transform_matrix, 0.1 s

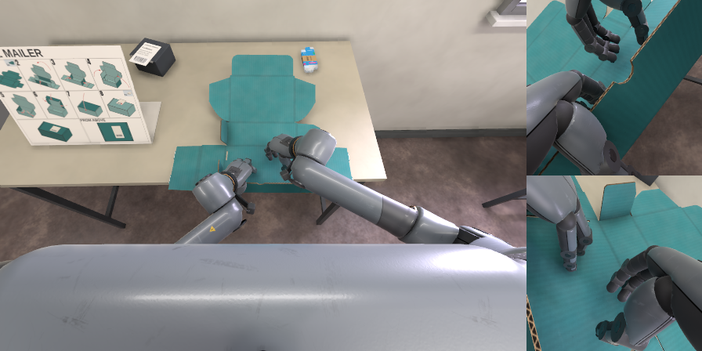R 452 -49 840, -2 -1 -100, 79 61 -3, 39, tips 17 20 124, 26 76 125, 6 74 125, -15 74 121. L 383 59 817, 3 0 -100, -93 36 -2, 96, tips 17 7 122, 29 -106 124, 6 -107 124, -18 -107 121. Base. Head 0 65. Camera 107 0 1484, 42 0 -91, 0 -100 0
right matrix: -0.610 0.792 -0.023 0.452 0.792 0.610 -0.015 -0.049 0.002 -0.027 -1.000 0.840; gripper: 0.039; thumb: 0.017 0.020 0.124; index: 0.026 0.076 0.125; middle: 0.006 0.074 0.125; ring: -0.015 0.074 0.121
left matrix: -0.356 -0.934 0.026 0.383 -0.934 0.357 0.004 0.059 -0.013 -0.023 -1.000 0.817; gripper: 0.096; thumb: 0.017 0.007 0.122; index: 0.029 -0.106 0.124; middle: 0.006 -0.107 0.124; ring: -0.018 -0.107 0.121
base: 0.000 0.000 0.000
head: -0.001 1.141

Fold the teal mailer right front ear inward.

right matrix: -0.620 0.785 -0.001 0.445 0.785 0.620 -0.003 -0.062 -0.002 -0.002 -1.000 0.884; gripper: 0.049; thumb: 0.017 0.014 0.124; index: 0.027 0.080 0.125; middle: 0.006 0.078 0.125; ring: -0.016 0.079 0.121
left matrix: -0.358 -0.933 -0.032 0.381 -0.934 0.357 0.018 0.062 -0.006 0.036 -0.999 0.803; middle: 0.006 -0.105 0.126
